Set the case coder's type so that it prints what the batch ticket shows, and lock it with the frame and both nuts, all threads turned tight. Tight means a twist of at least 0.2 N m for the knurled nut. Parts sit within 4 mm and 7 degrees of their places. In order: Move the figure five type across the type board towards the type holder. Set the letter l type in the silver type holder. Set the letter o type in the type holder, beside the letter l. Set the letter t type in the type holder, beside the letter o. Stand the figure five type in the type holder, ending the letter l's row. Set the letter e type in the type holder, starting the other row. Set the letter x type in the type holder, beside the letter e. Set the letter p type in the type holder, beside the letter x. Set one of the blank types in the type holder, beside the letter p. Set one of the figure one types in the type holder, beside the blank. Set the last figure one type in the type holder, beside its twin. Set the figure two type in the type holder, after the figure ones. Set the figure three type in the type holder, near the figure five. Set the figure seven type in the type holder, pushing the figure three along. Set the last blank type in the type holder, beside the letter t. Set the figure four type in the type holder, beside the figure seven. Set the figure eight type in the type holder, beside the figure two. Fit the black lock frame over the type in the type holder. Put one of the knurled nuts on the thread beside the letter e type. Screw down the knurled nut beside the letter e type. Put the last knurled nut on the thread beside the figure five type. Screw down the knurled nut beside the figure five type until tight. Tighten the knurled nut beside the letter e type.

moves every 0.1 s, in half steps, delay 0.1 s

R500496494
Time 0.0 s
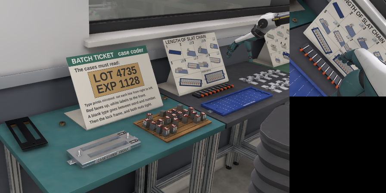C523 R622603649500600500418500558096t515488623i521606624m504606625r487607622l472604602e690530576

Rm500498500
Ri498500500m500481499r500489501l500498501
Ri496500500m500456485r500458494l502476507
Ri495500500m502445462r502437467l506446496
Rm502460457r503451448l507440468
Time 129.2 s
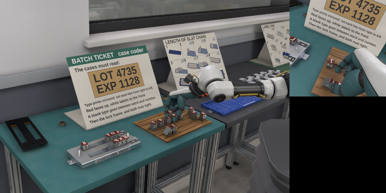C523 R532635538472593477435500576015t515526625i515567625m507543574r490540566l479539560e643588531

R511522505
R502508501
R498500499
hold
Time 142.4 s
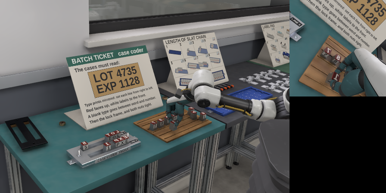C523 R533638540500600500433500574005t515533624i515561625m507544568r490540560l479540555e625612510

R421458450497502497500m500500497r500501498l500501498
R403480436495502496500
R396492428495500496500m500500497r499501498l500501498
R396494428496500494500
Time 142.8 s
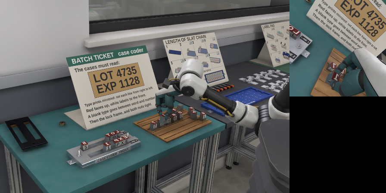C523 R518631530502600497434503575005t515533624i515561625m507544565r490541558l479541552e599618490

R400496433
R402494433497502497500m500501499r500502499l500501499
R402496433494502498500
R398496432494502498500
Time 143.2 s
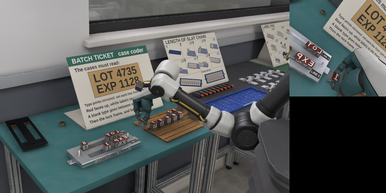C523 R498631517505600495435508575006t515533624i515561625m507545563r490542556l478542551e578612474

R400496433497500497500
R403498431497500497500
R407502433496502498500
R420514443496502498500
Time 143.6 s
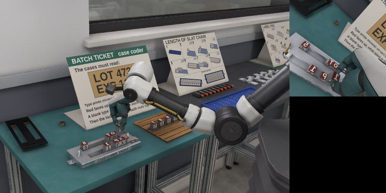C523 R479631504508599492435512575006t515533624i515561625m507545563r490543556l478542551e562601466

R438530457
R463542474498500499500
R486546488
R499536497
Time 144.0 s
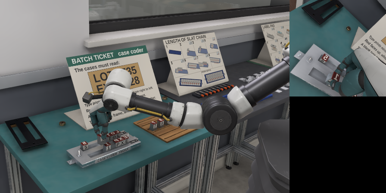C523 R467637496510599490436514575006t515533624i515561625m507545563r490543556l478542551e556595464

hold
hold
hold
hold
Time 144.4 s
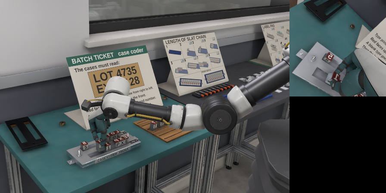C523 R467641496509599490436514575006t515533624i515561625m507545563r490543556l478542551e557596465

hold
R503496497
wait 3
R503496497
R505500498
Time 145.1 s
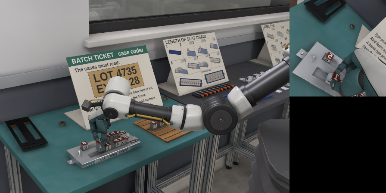C523 R468641496509599490436514575006t515533624i515561625m507545563r490543556l478542551e557596464

R507504499500502500500
R506506500
R504506502501502503500
R502504501505500504500
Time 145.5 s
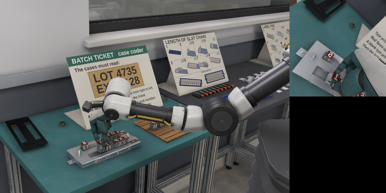C523 R468643497509599489436514576006t515533624i515561625m507545563r490543556l478542551e558597464

R503500499510500508500
R507500494514500512500
R510504491514500512500
R512506492511500509500
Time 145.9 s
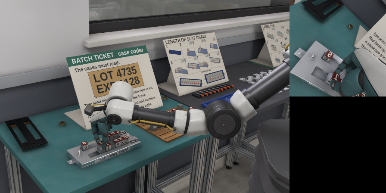C523 R469644497503600496436505577006t515533624i515561625m507545563r490543556l478542550e562601462

R508506497507500505500
R507506499
R506504500
hold
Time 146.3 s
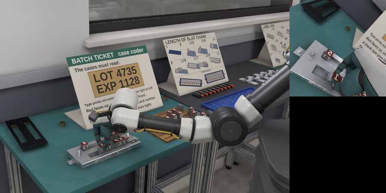C523 R470645497500600500436500577006t515533624i515561625m507545563r490543556l478542551e564603461

hold
Rt502518494
Rt501509498i502491497
Rt500499500i500501500
Rt500498500i500502500
Rt499496500i499504500
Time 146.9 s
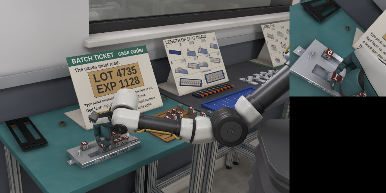C523 R470646497500600500436500577008t516531624i516563626m507545563r490543556l478542551e564603461

Rt500496500
Rt500498500
Rt500499500i500501500m500499504r500499504l500499503
Ri500501500
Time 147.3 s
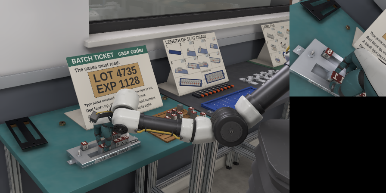C523 R470646497500600500436500577013t515528624i515566626m507545563r490543556l478542551e564603461

R503482499t500499500m499499508r500497504l501498506
R506460502499500502500m499500505r500499505l500499503
R521450522498498504500r500499505l501498503
R545456549495494507500m500500502r500500504l501499503
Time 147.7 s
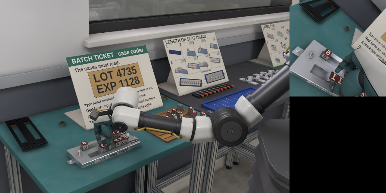C523 R470641498499600500436500577014t515527624i515567626m506544570r490540562l478540556e565603461

R566472575492492508500m500500502
R576482588492490510500m500500502
R579490591492490510500m500500502r500500501l500500501
R577492591490490509500m500500502
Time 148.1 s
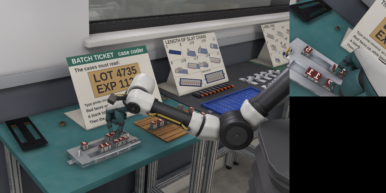C523 R483637512494600495432499573014t515527624i515567626m506543572r490540565l479539559e577612474

R577492591490490509500m500500502
R577492591489490511500
R579492591489490511500
R579492591490490509500
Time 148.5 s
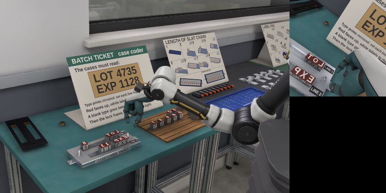C523 R497636530488598487427500568014t515527624i515567626m506543574r490540566l479539559e596615497

R579492591490488509500
R579492591490488509500
R580492590487490510500
R579494591488490508500
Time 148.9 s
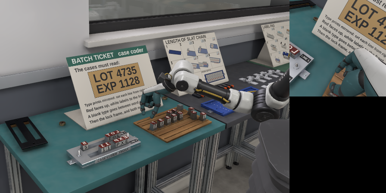C523 R512635548483597480422499562014t515527624i515567626m506543574r490540566l479539559e620601524

R577494591488490508500
R574494587488490508500
R566496580488492508500
R556502569491492507500
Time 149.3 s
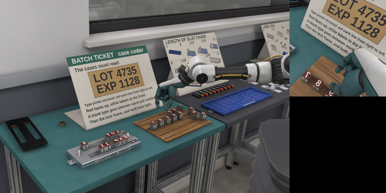C523 R527635565480593471418500557014t515527624i515567626m506543574r490540566l479539559e634570543

R542510554493494506500
R528522536
R515524515
hold
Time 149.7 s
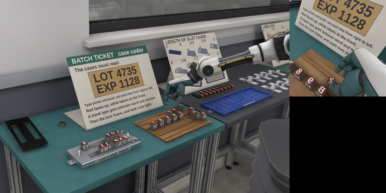C523 R535638575478591466416500554014t515527624i515567626m506543574r490540566l479539559e634564545

R502502496
R500496496500500500500
hold
hold
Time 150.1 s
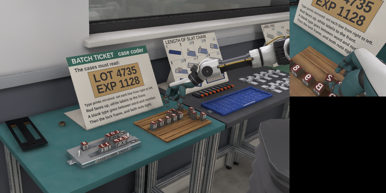C523 R535639575478591466416500554014t515527624i515567626m506543574r490540566l479539559e634565545

R495500496
R492502492
R493508491
R495510491
